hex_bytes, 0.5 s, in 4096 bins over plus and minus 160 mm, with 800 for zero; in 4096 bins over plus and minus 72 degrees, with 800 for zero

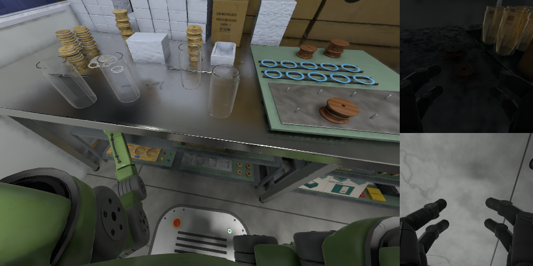R 503 798 -64, 0 100 -1, 5 1 100, 57, tips 18 -37 147, 18 37 147, -18 37 147, -18 -37 147. L -272 563 596, 51 34 79, 84 -1 -54, 75, tips 18 46 146, 18 -45 147, -18 -45 147, -18 45 147. Base. Camera 1037, 0 79 61, 100 0 0

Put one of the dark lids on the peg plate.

8017FA7FC8008008008B580080080080080080080080080080080080080A8057F3800800800681800800800800800800800800800800800800868809802
